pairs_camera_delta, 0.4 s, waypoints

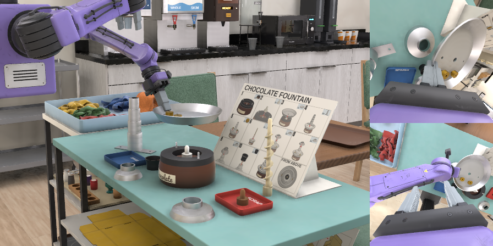R -196 -344 1809, 10 91 40, 89 11 -45, 62. L -68 -52 1810, 37 91 -19, 58 -39 -72, 3. Base. Camera 537, 0 -97 -23

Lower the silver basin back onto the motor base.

R: position x=-1 y=+0 z=+0 | L: position x=+1 y=+56 z=-159 rotation rx=-1.1 ry=+1.9 rz=-0.4 grip=-3 | base forward=+0 left=+0 turn_left=+0.0
